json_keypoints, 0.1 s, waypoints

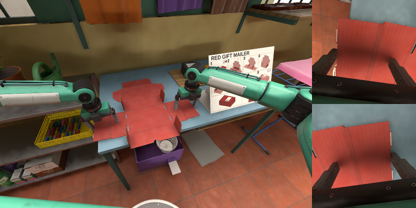R 637 -121 20, -3 6 -100, 35 -93 -7, 107. L 483 282 21, 3 -7 -100, 36 -93 8, 107. Base. Head 4 44. Camera 137 7 514, 71 5 -70, 7 -100 0
{"right": {"points": [641.1, -128.5, 140.1, 615.0, -61.4, 24.8, 659.9, -180.3, 15.9]}, "left": {"points": [479.0, 290.7, 140.7, 505.5, 223.3, 25.9, 459.5, 341.1, 16.2]}, "base": [0.0, 0.0, 0.000], "head": [0.072, 0.768]}

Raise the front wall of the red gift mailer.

{"right": {"points": [635.6, -115.7, 171.3, 609.0, -47.3, 57.5, 653.3, -164.0, 46.1]}, "left": {"points": [483.7, 277.0, 171.6, 510.3, 209.3, 57.6, 465.2, 325.1, 46.6]}, "base": [-0.1, -0.3, -0.001], "head": [0.089, 0.766]}
